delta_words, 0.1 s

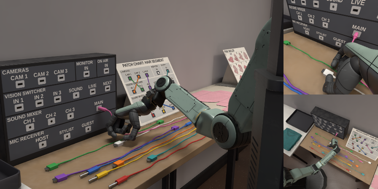R -82 407 1028, -25 88 -40, -88 -4 46, 14, tips 22 33 129, 23 79 130, 8 53 89, -13 48 80. Base. Camera 1205, 0 22 98, 100 0 0

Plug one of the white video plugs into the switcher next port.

R left 2 down 13 near 4 tipaway 0 close 1t500500500i500500501m500500500r500500500 B500500500
